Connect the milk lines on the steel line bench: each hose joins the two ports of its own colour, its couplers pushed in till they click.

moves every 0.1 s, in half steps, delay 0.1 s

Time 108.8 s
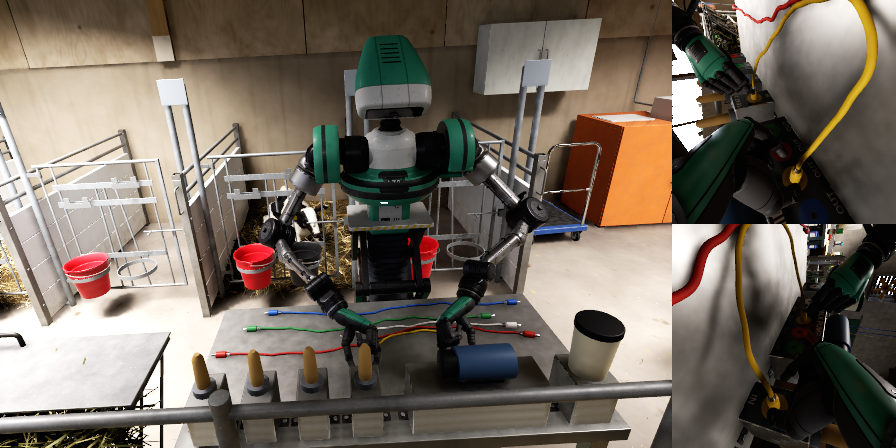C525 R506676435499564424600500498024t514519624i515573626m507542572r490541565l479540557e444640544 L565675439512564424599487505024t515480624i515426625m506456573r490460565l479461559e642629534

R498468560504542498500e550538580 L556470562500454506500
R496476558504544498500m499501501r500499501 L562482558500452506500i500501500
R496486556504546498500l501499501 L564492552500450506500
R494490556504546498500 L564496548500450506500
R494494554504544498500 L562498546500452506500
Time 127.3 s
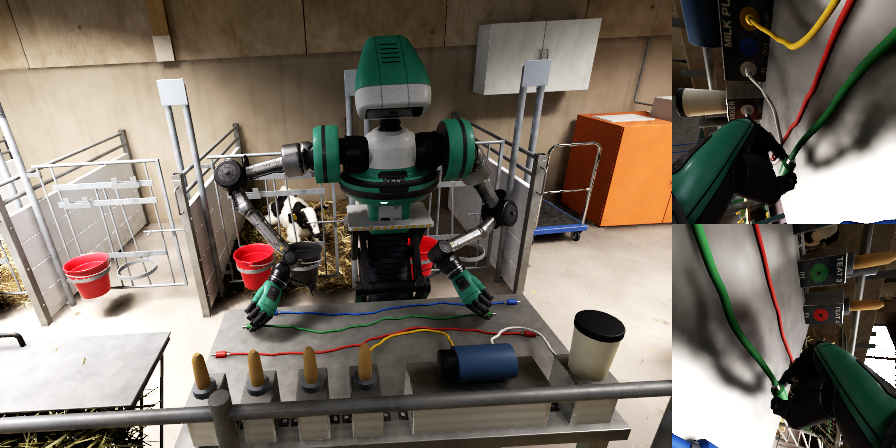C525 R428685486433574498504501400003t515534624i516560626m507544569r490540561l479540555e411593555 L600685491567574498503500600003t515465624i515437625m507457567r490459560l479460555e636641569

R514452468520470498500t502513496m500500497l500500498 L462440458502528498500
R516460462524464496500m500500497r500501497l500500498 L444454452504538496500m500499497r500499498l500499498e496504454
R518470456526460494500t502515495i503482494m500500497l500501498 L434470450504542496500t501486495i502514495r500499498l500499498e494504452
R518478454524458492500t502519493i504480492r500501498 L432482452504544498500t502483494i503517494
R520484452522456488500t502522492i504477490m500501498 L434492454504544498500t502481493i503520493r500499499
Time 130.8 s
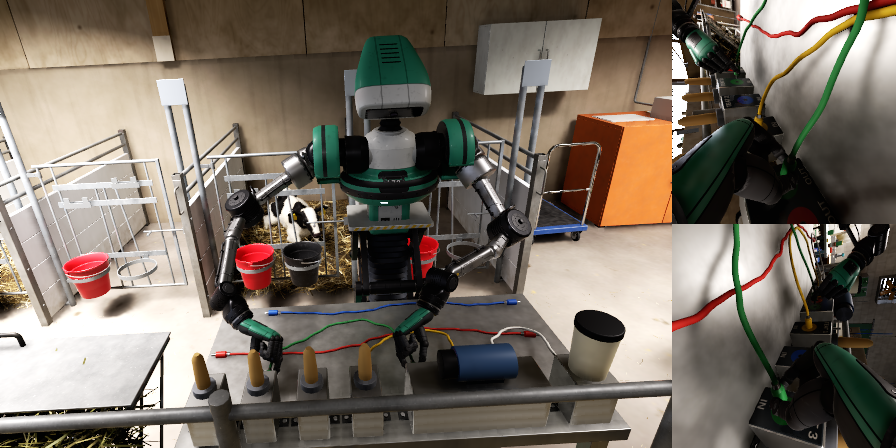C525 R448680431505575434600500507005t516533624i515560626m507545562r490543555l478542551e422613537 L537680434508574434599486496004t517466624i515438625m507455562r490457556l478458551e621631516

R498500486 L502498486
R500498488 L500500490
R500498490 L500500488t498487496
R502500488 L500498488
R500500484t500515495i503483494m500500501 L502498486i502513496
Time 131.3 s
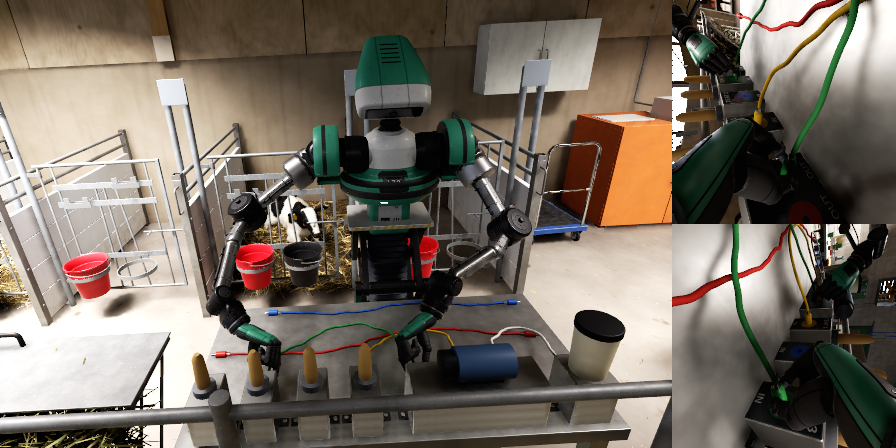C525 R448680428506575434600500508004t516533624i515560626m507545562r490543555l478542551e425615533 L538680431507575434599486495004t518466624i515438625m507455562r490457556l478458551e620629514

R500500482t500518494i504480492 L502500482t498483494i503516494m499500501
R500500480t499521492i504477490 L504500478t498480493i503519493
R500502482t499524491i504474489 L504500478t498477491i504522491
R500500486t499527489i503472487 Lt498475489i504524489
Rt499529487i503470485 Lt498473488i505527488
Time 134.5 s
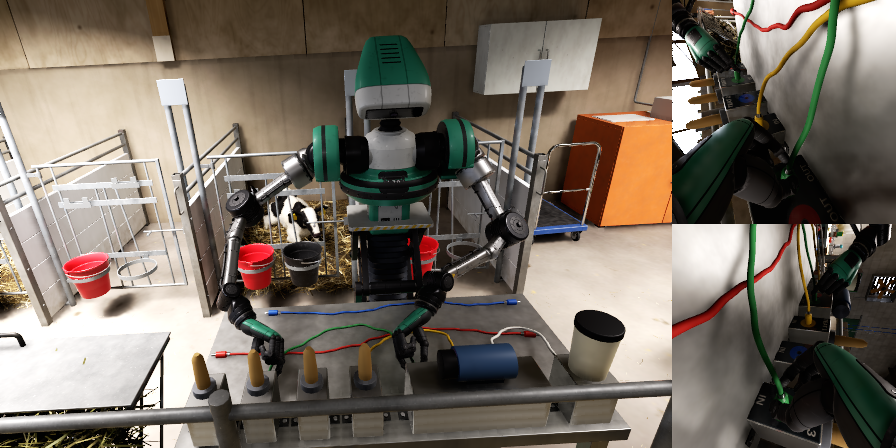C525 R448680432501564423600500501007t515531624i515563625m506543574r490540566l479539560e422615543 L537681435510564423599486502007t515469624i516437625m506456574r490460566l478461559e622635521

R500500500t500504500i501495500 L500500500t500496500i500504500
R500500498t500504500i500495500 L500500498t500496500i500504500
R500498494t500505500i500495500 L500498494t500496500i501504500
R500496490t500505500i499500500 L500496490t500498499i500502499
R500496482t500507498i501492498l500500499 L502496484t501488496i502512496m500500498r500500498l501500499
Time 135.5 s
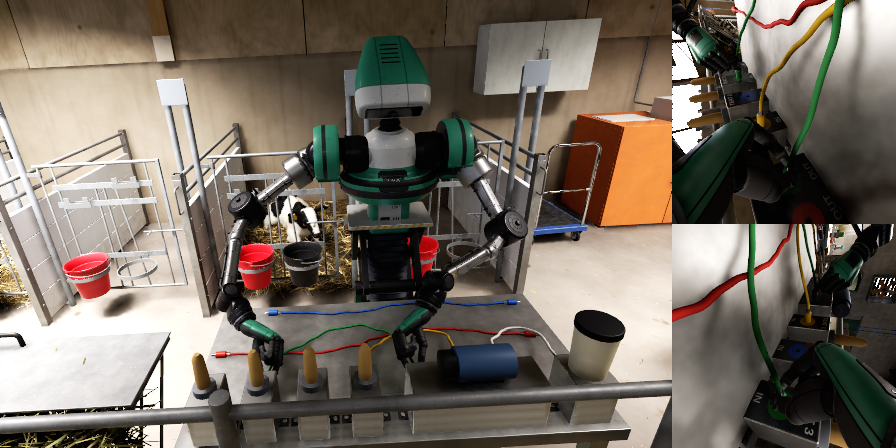C525 R448680430501564423600500502000t518537625i517556626m506543571r490540563l479539557e424617540 L537680434510564424599486501000t518463624i517443625m506456571r490460563l479461556e621634520

Rt498517494i502484494m500500498r500501498l500501498 Lt497491497i500509497m500500497r500499498l500499498
Lt496494498i498506498m500500499
Rt498519493i502482493m500501498r500501498l500500498 Lr500499500l500500501
R496500466498502500500t499521492i503481492r500501498 Li500506498m500500502r500500501
L510502464
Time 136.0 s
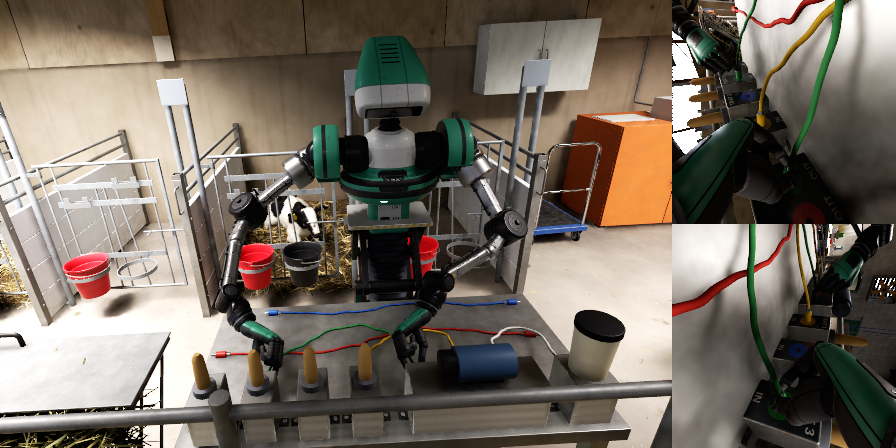C525 R448680429501565424600500502000t518536625i516555626m506544568r490541561l478540555e424617539 L537680433510564424599486501000t519464624i516442625m506456568r490459560l478459554e621633519

Rt499523491i504480491m500500498r500500498l500501499
Rt499524491i504479491 L512504464
Rt499525490i504478490 L514504462
Rt499526489i504477489m500500499r500501499l500500499
Rt500527489i505476489m500500499 L512500460m500500501r500500501l501501501
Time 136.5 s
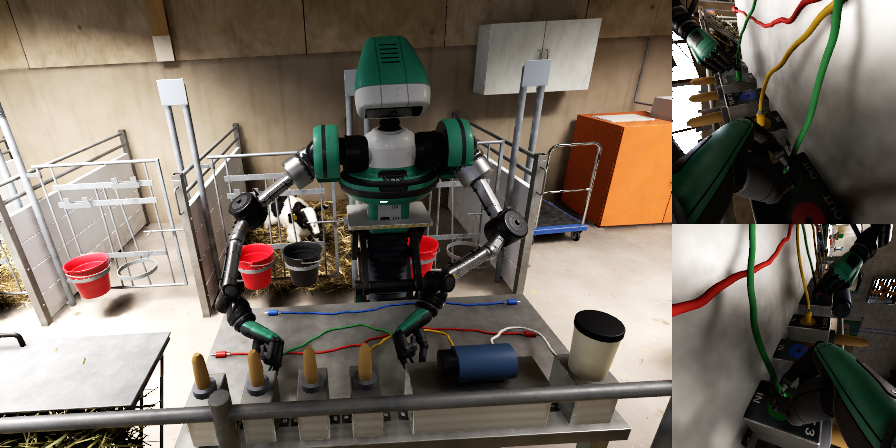C525 R448680429502565424600500503000t519536625i516555625m506544566r490542558l478541553e424617538 L537680433509564424599486501000t520464624i517441625m506456569r490459561l478460555e621633519

Rt500528488i505475488 L508504464
Rt499529488i504474487m500500499r499500499 L510504466
Rt500530487i505473486m500501499l500501499
Rt500531486i505472485m500501498
hold
Rr500501499
R498500468l500500499 Lt497494499i500506499
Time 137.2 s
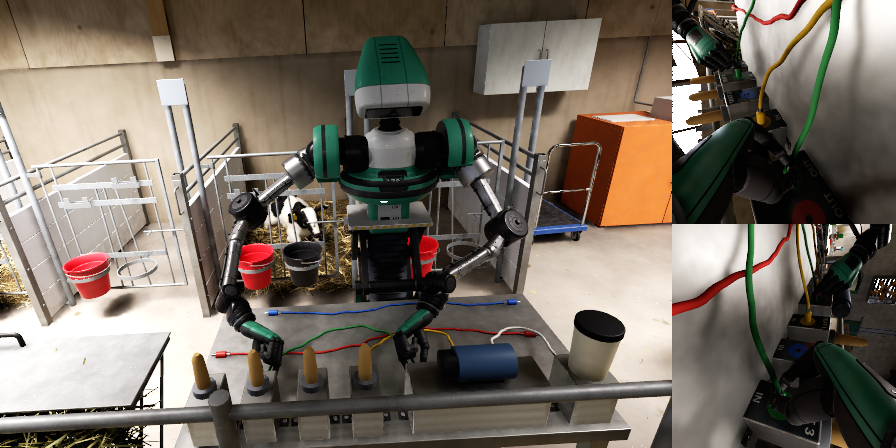C525 R448680429502565424600500503000t519537625i517555625m506545563r489542557l478542552e424617538 L537680432509564424599487501001t520464624i517441625m506456570r490460562l479460556e621633518

R498500484t499524490i503479490m500499501r500500501l501499501 L506500482t499498500i500503500
R500498504t497505497i500498497m500498504r500498504l501498503 L502498502t500501500i500499500
R500494510t496487500i498514500m500499507r500498508l501499505 L500494508
R502486512t496483500i498518500m500499509r500499505l500499504 L502488512t500502499i500498499
R500470522502502500500t496482500i498519501 L502472522500498500500t500503500i500498500
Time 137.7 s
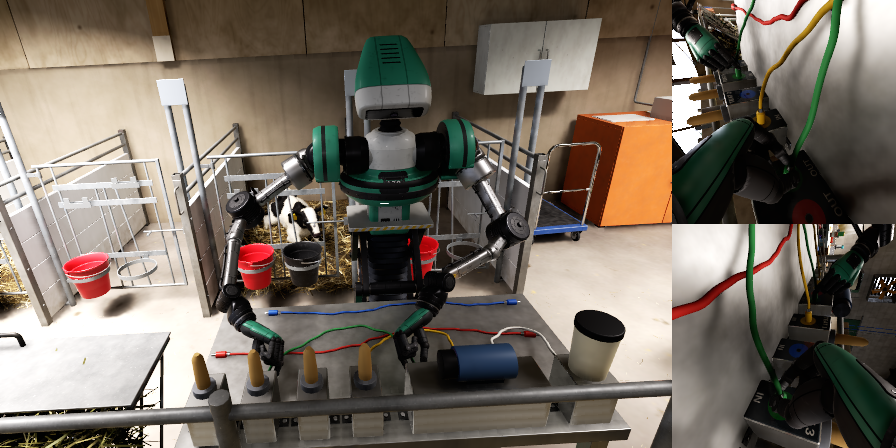C525 R448680430501564423600501502005t517532624i516561625m506544568r490541562l478540555e422616541 L538679433510564424599486502002t520465624i517439625m506456570r490460562l479460556e622634520

R496460532508508500500t498491500i499509500r500500502l500500502 L506458534500494500500t500506500i500495500
R492460534518518500500t500498500i500501500m500500502 L528452544498482502500t498512501i499489501m500500502r500500502l500500502
R486466532530528500500r500500502l501500502 L558454550500468504500t497510500i499491500
R478470530534532502500 L580466548500460506500t497507500i499494500m500500502r500500502
R474476530534536504500t500501500r500499501 L592480540500456506500t497503500i499498500m500500502r500500502l500500502
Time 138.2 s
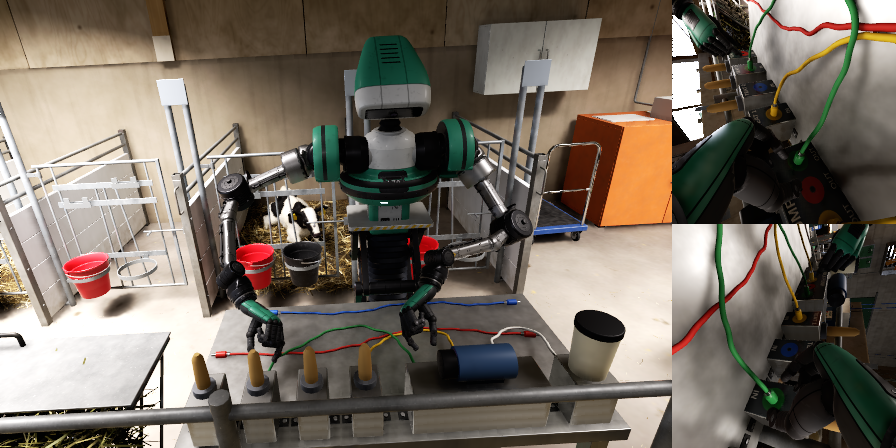C525 R445670439489576435599502486022t515520624i515573625m506543574r490541565l478540558e415603547 L546668444521564426598489518019t517476624i516429625m506456572r490460564l479461558e628636527

R472482528534538506500l500499501 L594492532500454506500
R468486526532538510500 L590496528500456504500t499501500
R462490526530540512500 L586498526498456504500m500500501r500500501
R462492526526542514500 L586500524498456504500
R460494526520544516500 L586500524500456504500
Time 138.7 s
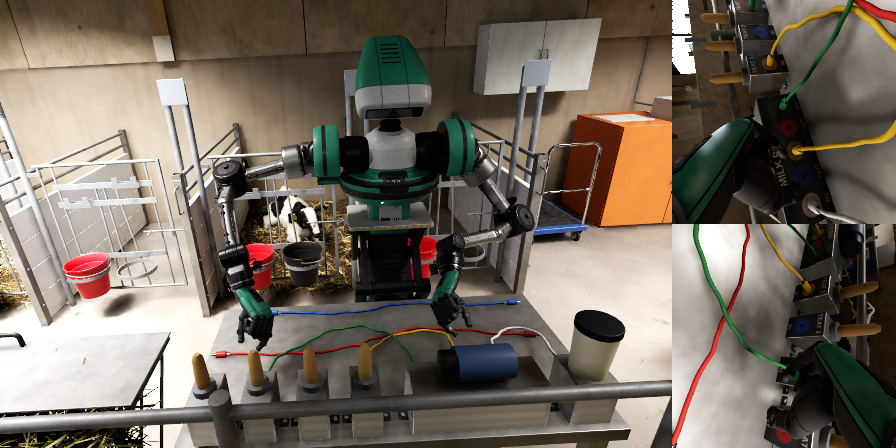C525 R435667447465588468587518455022t515521624i515572625m506543574r490540566l478539559e412592548 L571666453545566439583494555021t515478624i515428625m506456574r490460566l478461559e637637543

R458496526514546518500 L586498524500456506500
R456498528506546520500 L586498524500456506500
R456500528498546520500 L586498524500456504500
R456502530490546518500 L586498524500454504500
R458506530482544516500 L588498523500454504500
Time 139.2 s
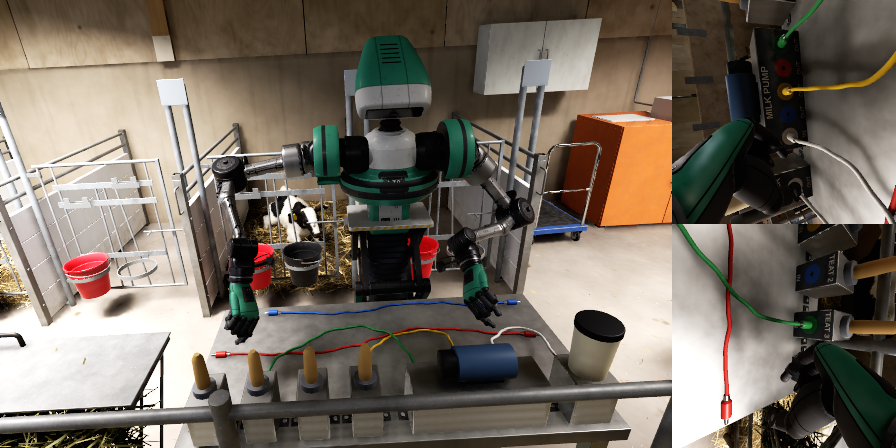C525 R423666456443582493557534425022t515521624i515572625m506543574r490540566l478539559e412589550 L595666460561569461555498583021t515478624i515428625m506456574r490460566l479461560e642636554

R460514528478542514500 L592498523500456504500e518484524
R466524524474542510500 L594500523500456506500
R474538516470540508500 L592514523500456506500
R484546510468538506500 L588534522500458504500
R492548506470534504500 L564554516500462504500
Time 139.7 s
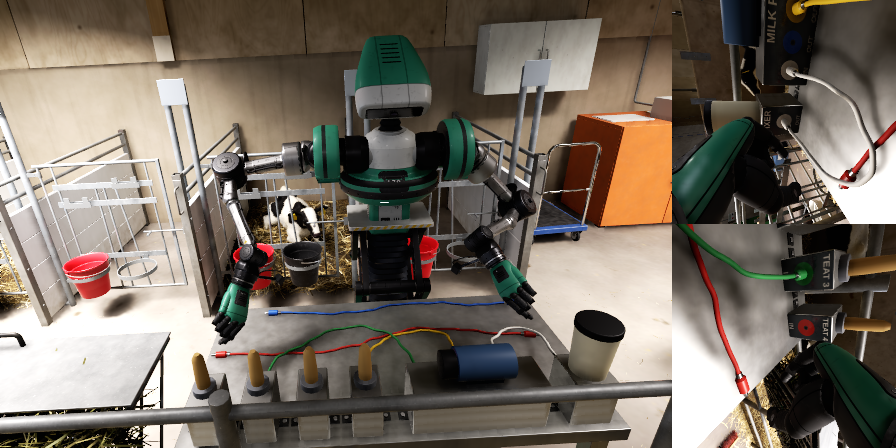C525 R413673462434575499521518404022t515521624i515572625m506543574r490540566l478539559e411587553 L620668468568573488518500598021t515478624i515428625m506456574r490460566l479461560e646632562

R498542500474528502500 L532568506500468504500
R500540500482520500500 L510562500502480502500
R500538500490512500500 L502548500500490500500
R500524500 L500528500
hold
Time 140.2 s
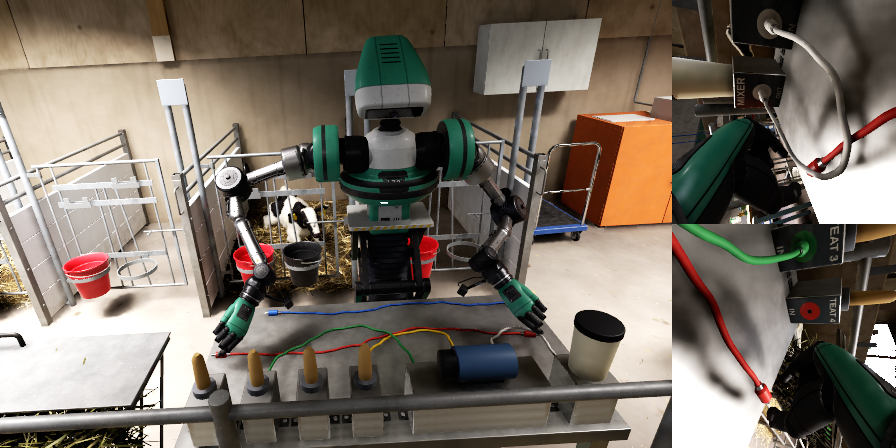C525 R412684463433574500501501400022t515521624i515572625m506543574r490540566l478539559e413598550 L626683470567574502497500600021t515478624i515428625m506456574r490460566l479461560e641637564

hold
hold
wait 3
R500500498 L500500500
hold
hold
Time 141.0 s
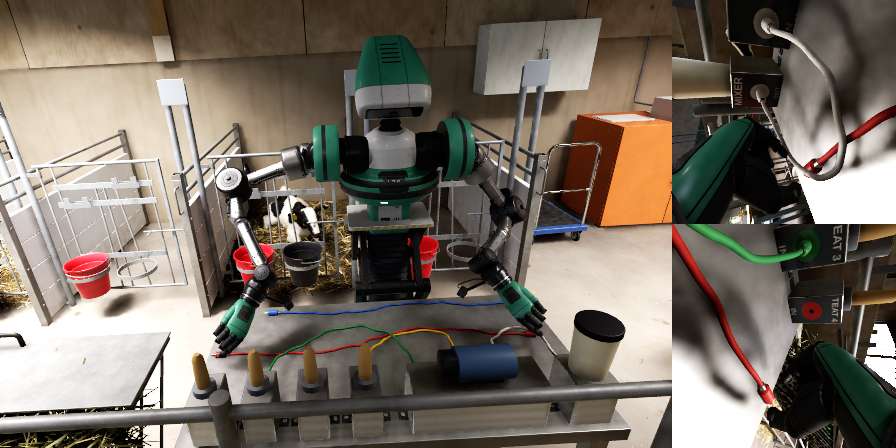C525 R412684462433574500501501400022t515521624i515572625m506543574r490540566l478539559e413599550 L626683470567574502497500600021t515478624i515428626m506456574r490460566l479461560e640638564

hold
L512488502502512500500
L524480504502524500500
L536488502500526500500e558442518
L542504496500520500500
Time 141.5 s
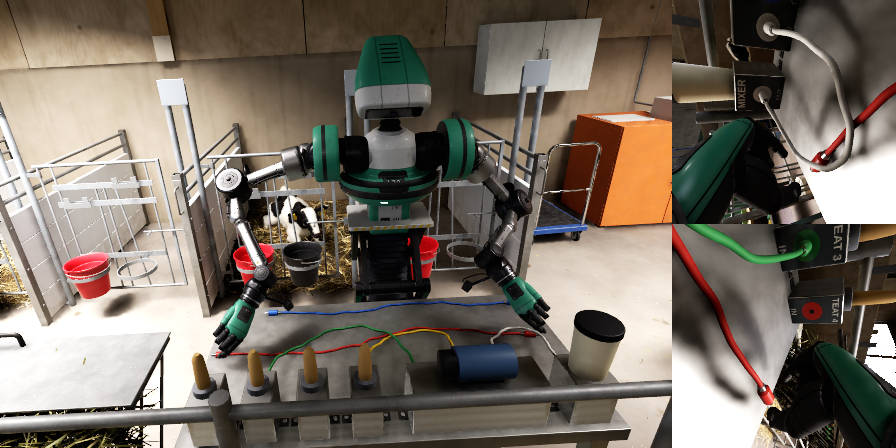C525 R412684462433574500501501400022t515521624i515572625m506543574r490540566l478539559e413599550 L629681470567574495508500600021t515478624i515428626m506456574r490460566l479461560e645633566

L532526496500512500500
L514542498
L500542500
L488532502
L472518506
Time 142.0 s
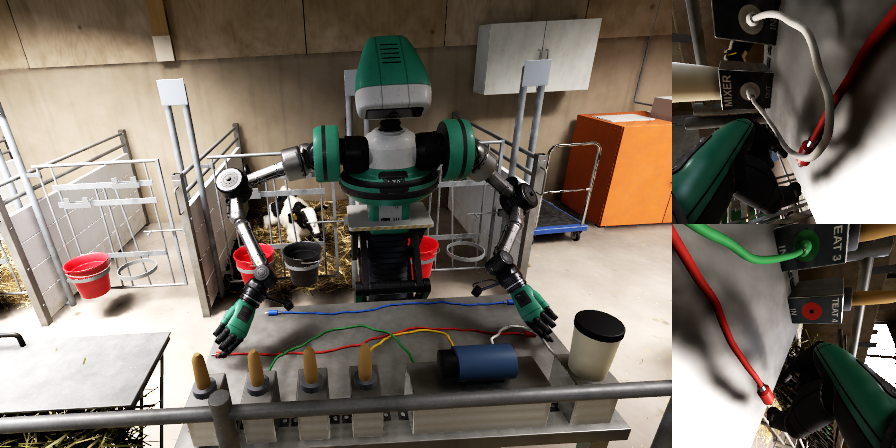C525 R412684462433574500501501400022t515521624i515572625m506543574r490540566l478539559e413599550 L634689469567574490516500599021t515478624i515428626m506456574r490460566l479461560e650629568

R500500500 L460506506
L470500506
L488500502
hold
hold
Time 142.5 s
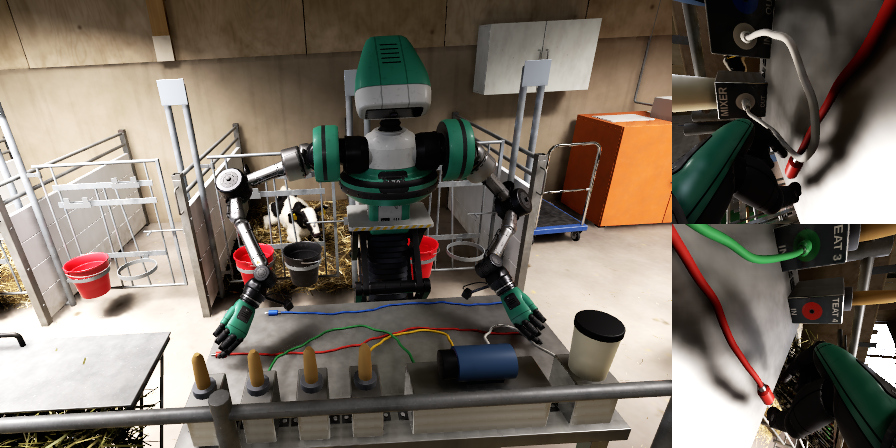C525 R412685462433574500501501400022t515521624i515572625m506543574r490540566l478539559e413599550 L628690470566574490516500599022t515478624i515427626m506456574r490460566l479461560e646633568

hold
hold
R496512500t500503500i500497500 L490500504t500497500i500504500
R492524498498498500500t500505500i500496500e504508492 L482502504t500495500i500506500
R492526498i500496500 L484502504
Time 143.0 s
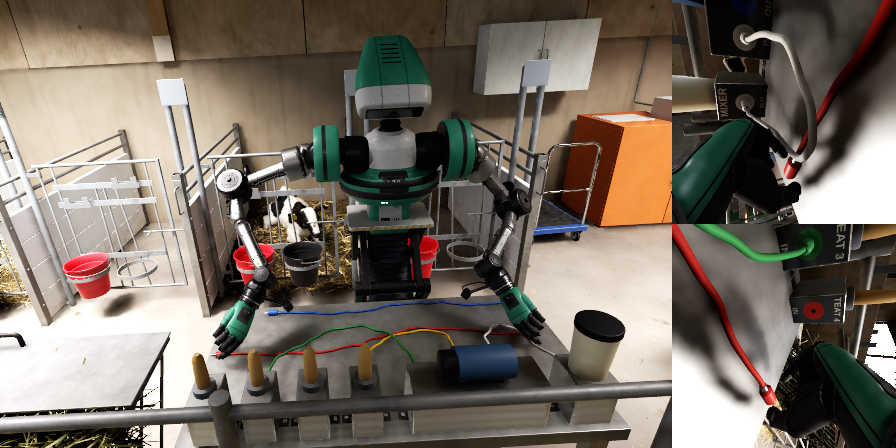C525 R412686462433574500501501400020t515522624i515571625m506543574r490540566l478539559e414600550 L627691471566574490516500599020t515477624i515429626m506456574r490460566l479461560e645633568

R496520498500498500500t500504500i500496500 L492502502t500496500i500506500
R500516500t500504500i500496500 Lt499497500i500506500
Rt500504500i500495500 Lt500496500i501506500
R500502502t500504500i500495500 Lt500496500i501507499
Rt500504500i500495500 Lt500496500i501508499
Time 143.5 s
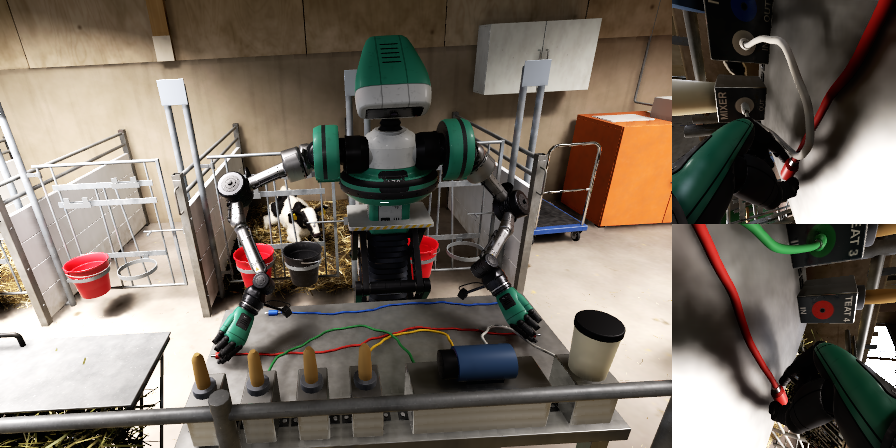C525 R411690462433574498503500400011t515529624i515566625m507543574r490540566l478539559e414602549 L625691471566574490516500599010t515471624i515435626m506456574r490460566l479461560e644634568

Rt500504500i501494500 Lt500496500
Rt500504500i501494500 Lt500501500i501506500
Rt500504500i501493500 Lt501489497i502512496m500500499r500500499l500500499
Rt500505499i501493498 Lt502478492i504523491m500500497r500500497l500500497
Rt502515494i503482493m500500498r500501498l501501498 Lt504468487i506530485l501500497
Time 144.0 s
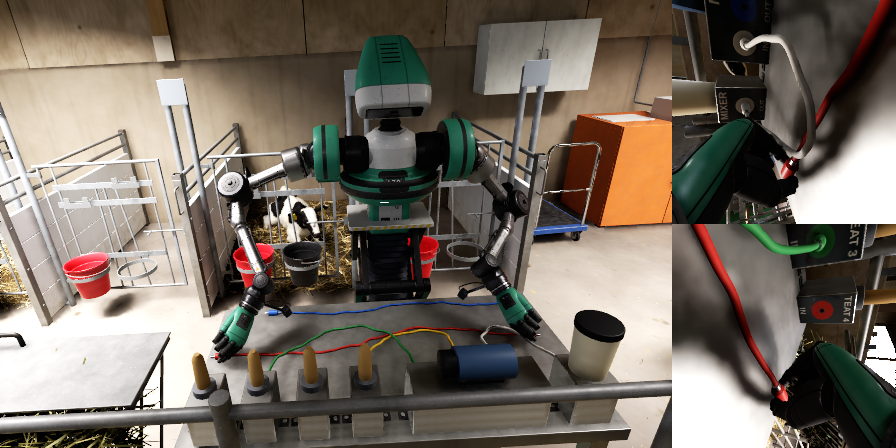C525 R411690462433574498503500400005t515532625i515562627m507543574r490540566l478539559e414602549 L625691471566574489516500599006t515469624i516441626m506456574r490460566l478461559e644634568

R500500502t503526489i505473487m500500497r500500497 L500500504m500500497r500500497
R502486500502498498500t504529487i506471486l501501497 L498484514502502500500m500500497r500500497l501499498
R504468498504494500500t503526490i505475489m500500497r500500497 L500468528504504498500m500500497l501500498
R504462498508484502500t502517494i502483493m500500497r500500497l501500498 L500464554508512492500t502477492i504523490m500500497r500500497l500500498
R506468500514474502500t501513496i502487496m500500497l500500498 L498472580514520484500t501486496i502515495m500500497r500500497l500500498e550436526
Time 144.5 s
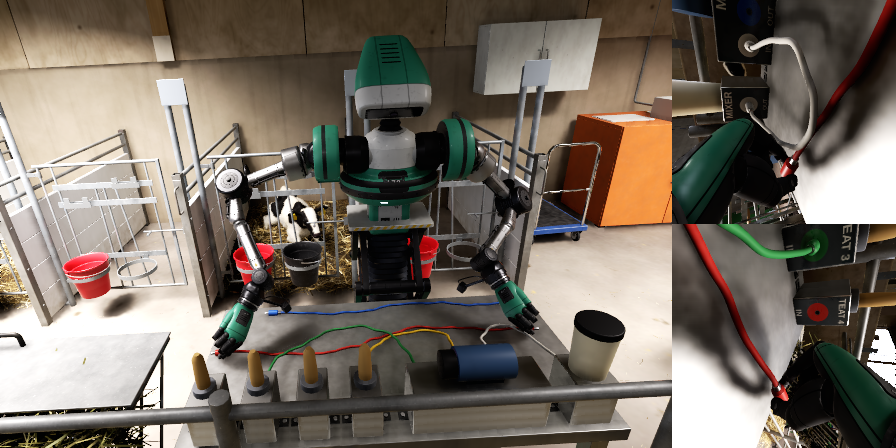C525 R411686461433574497506502400003t515533624i516560625m507543571r490540562l479540556e414599549 L625687475567573489518498598004t515467624i516441626m507456569r490460561l479460555e647632570

R506470502518466502500m500500497r500500497l500500498 L491480598518528480500t502484495i502516494m500500497l500500498
R504470500520462502500m500500497l500500498 L477486604522532480500t502481494i501519492m500500497r500499497l500499498
R506470496520460500500t502515495i503484494m500500497r500501497l500501498 L442484574526534480500t503478492i504522491m500500497l500499498
R506470494520460498500m500500497l500501498 L408478535528534482500t503475491i505525489m500500497
R504474490520458498500t502518494i503482493m500500497r500501498l500501498 L388474501528536486500t503472489i504527487m500499498r499499499l500499499
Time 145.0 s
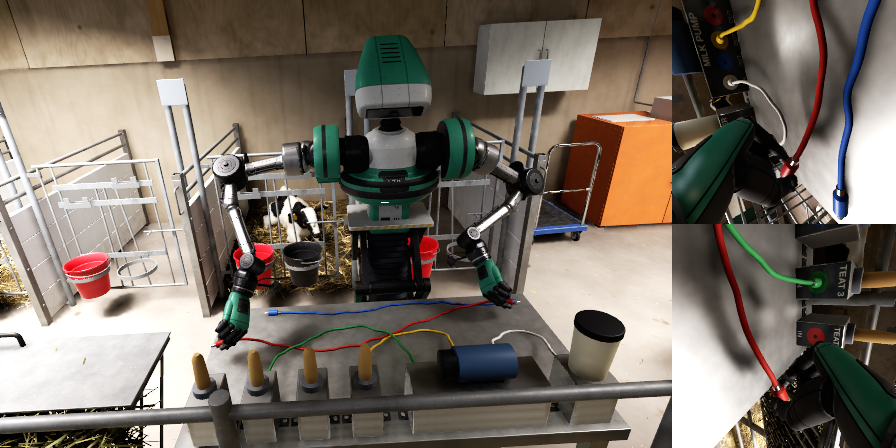C525 R413678461434574488538519410004t515533624i516560626m507544566r490540558l478541553e411589553 L616681497575564482543474587004t515468624i518441626m507456564r491459557l479459552e657617575

R504476484518458498500t502521493i503479492r500501498 L384476481526538492500t503474490i502526488l500499499
R506480480518458498500t503523491i504477490m500501498l500501499 L392480457524540498500t504473489i504527487r499499499
R506482478516456496500t503526489i505474488r500501499 L402484439522542504500t505470487i504530485r500498499
R508486474512454496500t503529488i505472487r500502499 L412488422516542512500
R508490470510454496500t503528488 L420490412510540518500
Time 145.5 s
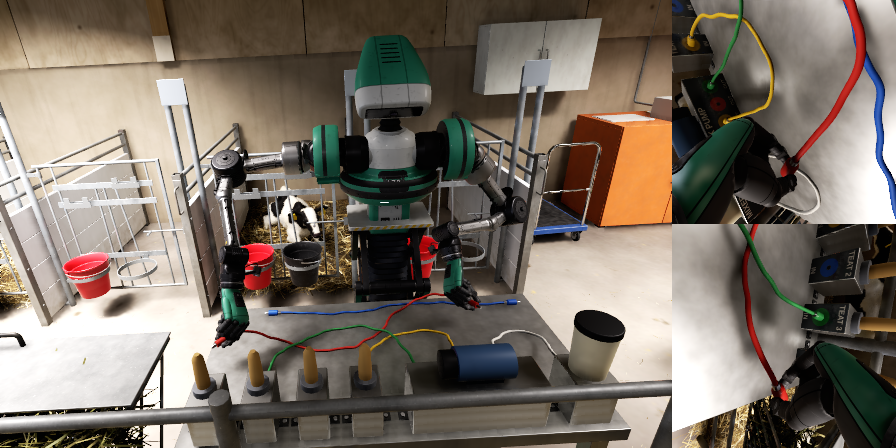C525 R415672456443578475570531436003t515534624i516560625m507545563r490542556l478542551e411585554 L587675487568566469569457558004t514467624i517441626m507455563r490457556l478458551e641637563

R508496468506454494500 L425490408506538522500
R510500466502454494500 L427490406500538526500
R510500464496454494500 L429492406494538530500
R510504462492454496500 L431494408490536532500
R508510460488456498500 L431494408488536532500
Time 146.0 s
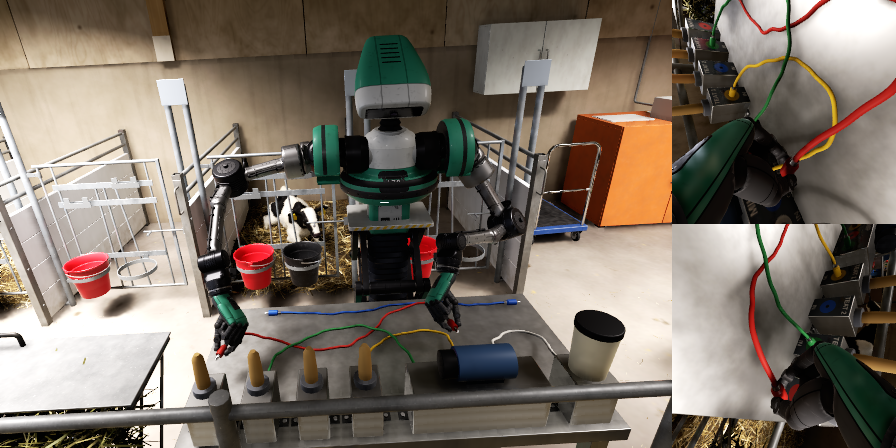C525 R418672446461581456591528471003t515534624i517560626m507545563r490543556l478542551e412591549 L565673461538578450592473528004t514467624i517441626m507455563r490457556l478458551e632641546

R506518460484458500500t503521492i502478491 L433498410486534532500
R504522464482462502500t502512496i500486495m500501499 L448514416484530528500t506471488
R502526470482470502500 L464528428486524522500
R500526476488480502500 L486534448490514514500
R502524482494490502500 L498532466494506508500
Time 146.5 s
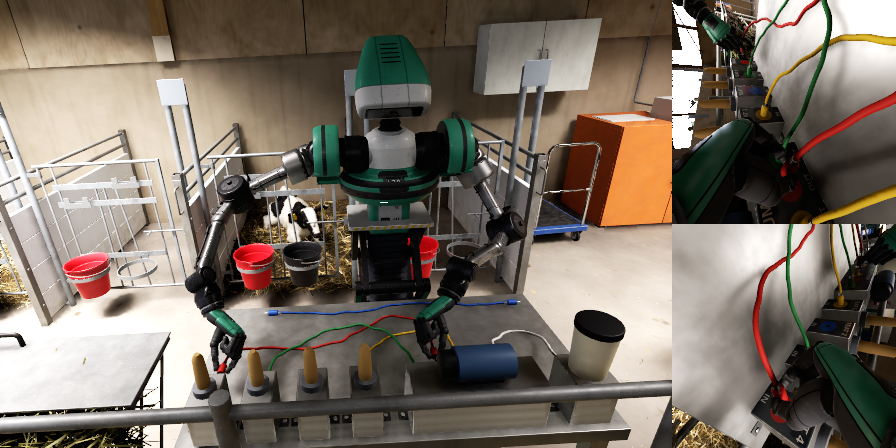C525 R420677435479573435596526499005t516533624i515560626m507546562r490543556l478542551e417603542 L549676439504576435600497503004t515467624i517441626m507455563r490457556l478458551e627639533

R502512490498496502500 L504522482
L504508494t505477492i503523490
R498500500 Lt504486496i501515495m500500499
L502500502500500502500
hold
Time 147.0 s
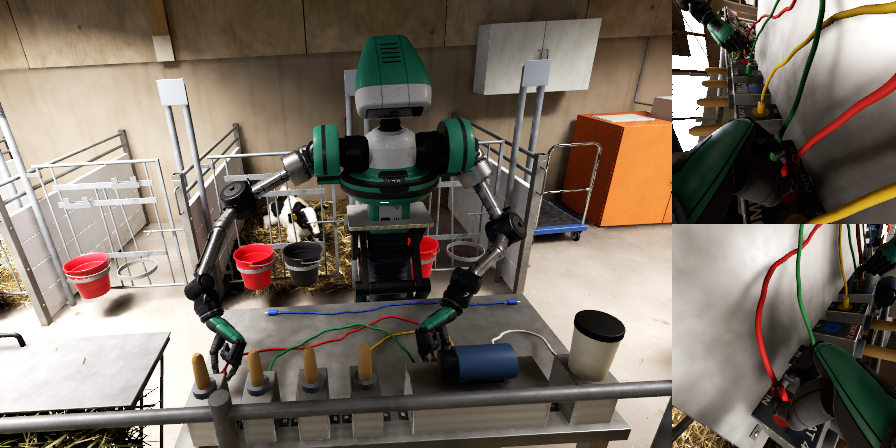C525 R420680433480572433596527501005t516533624i515560626m507546562r490543556l478542551e419607539 L550680436501574433600499501005t516468624i516441626m507455562r490457556l478458551e626639531

Li502515495
R500498498 L502500498500498500500
R496498492500498500500 L504500490504496500500
R494498484500496500500 L506498482508494500500
R496500480 L506498480506494500500
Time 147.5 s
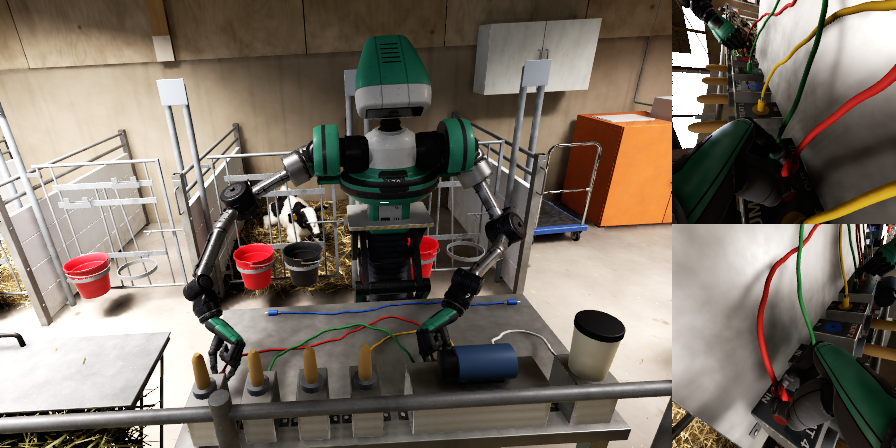C525 R419680432481572433596527502005t516533624i515560626m507546562r490543556l478542551e419607538 L550680434502576435600500503005t517468625i516441626m507455562r490457556l478458551e625639530

R498500480502498500500 L504500482504496500500t500485495m500500501
R500500486 L502498484
R500498488 L500498486
R500498490 L500500488
R500498488 L502500488
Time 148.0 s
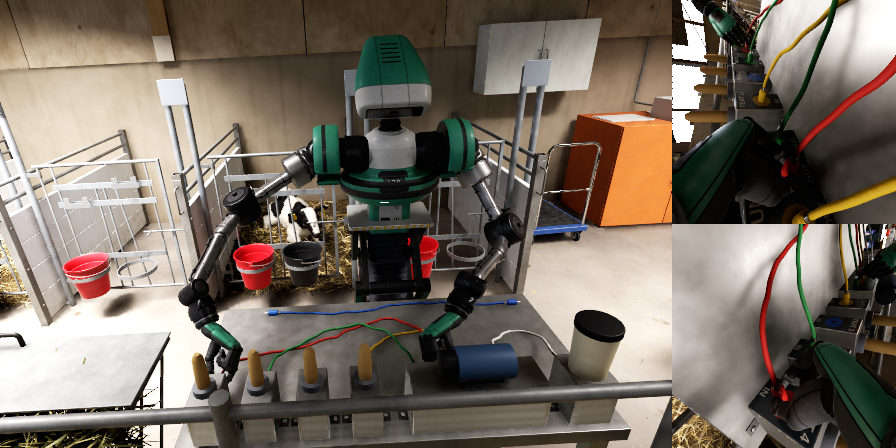C525 R419680428482572433596527504005t516533624i515560626m507546562r490543556l478542551e423609533 L551680430504577437600500506005t516468624i515441626m507455563r490457556l478458551e623638527

R500500486 L502498486
R500500482t500516495i503484494m500500501 L502500484t500483495i503518493
R500498480t500519493i504481492 L504500480t499480493i504521491
R500500480t500522492i504478491 L506500478t499477492i505524490
R500500484t500525490i504475489 Lt498474490i505526488
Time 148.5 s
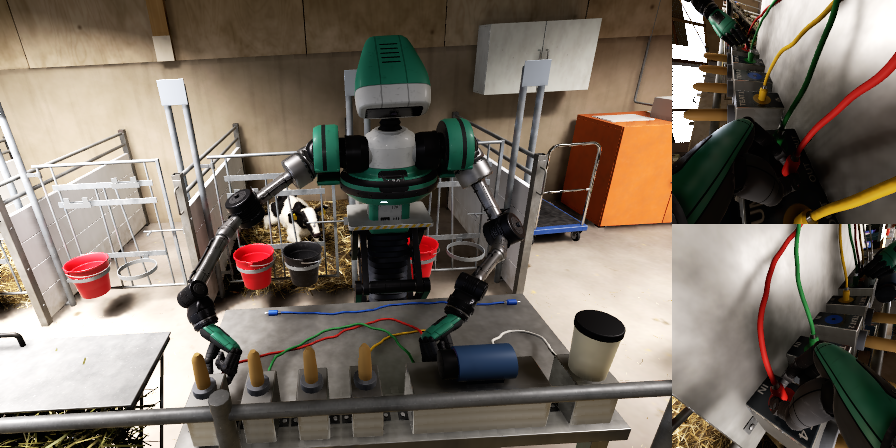C525 R419680426482573434596527504004t517533624i517560625m507546563r490543556l478542551e425610529 L551680428503578437600500505005t519468624i516441626m507455563r490457556l478458551e622637525

R500500486t500527489i503473488 Lt499471488i506528486
Rt500528488i505472487 Lt499470487i506529486
hold
Lt498470487
hold
hold
